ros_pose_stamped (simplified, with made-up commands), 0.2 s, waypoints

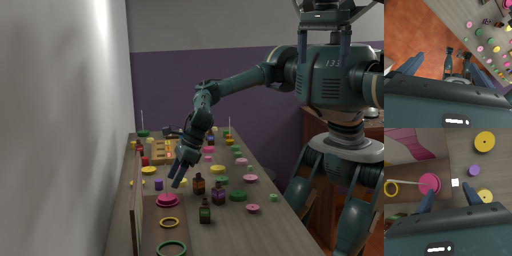R 622 -140 61, 43 -19 -88, -40 -92 0, 68. L 395 223 434, 0 0 -100, 0 -100 0, 110. Base. Camera 1229 851 554, -55 -79 -27, -82 58 -4
right_pose: {position: {x: 0.6220, y: -0.1396, z: 0.0606}, orientation: {x: 0.950, y: -0.199, z: 0.237, w: 0.050}}
right_gripper: {position: 0.0677}
left_pose: {position: {x: 0.3945, y: 0.2226, z: 0.4345}, orientation: {x: 1.000, y: 0.000, z: 0.000, w: 0.000}}
left_gripper: {position: 0.1100}
base: {forward: 0.0000, left: 0.0000, turn_left: 0.000}

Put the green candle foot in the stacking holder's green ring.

right_pose: {position: {x: 0.6025, y: -0.1917, z: 0.0697}, orientation: {x: 0.944, y: -0.223, z: 0.237, w: 0.060}}
left_pose: {position: {x: 0.3943, y: 0.2223, z: 0.4346}, orientation: {x: 1.000, y: 0.000, z: 0.000, w: 0.000}}
base: {forward: -0.0005, left: 0.0001, turn_left: 0.000}
